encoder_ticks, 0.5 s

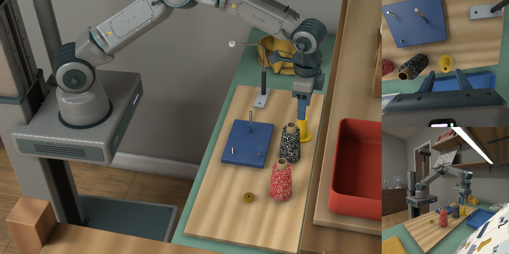R joints -20 52 -41 65 32 74 -10, 701 -1 966, 0 -1 -100, 13 99 -1, 52. Torso joints 493. Camera 732 -1211 1945, -21 73 -65, 97 22 -7
1816,2639,1580,2786,2416,2888,1931,52,493

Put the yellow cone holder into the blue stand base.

1817,2644,1585,2794,2418,2875,1926,52,493
